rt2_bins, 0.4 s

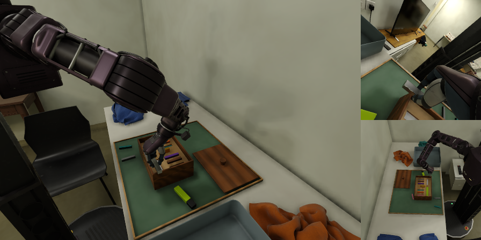R 234 -350 138, 0 -1 -100, -91 41 -1, 5, tips 13 26 104, 13 49 106, 5 37 53, -8 35 48, -18 35 43. Base. Camera -45 -729 573, 64 59 -49, 66 -75 -3

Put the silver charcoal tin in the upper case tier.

0 158 157 103 128 128 130 255 128 128 128 128 128 128 128 128 128 128 128 128 128 128 128 128 128 128
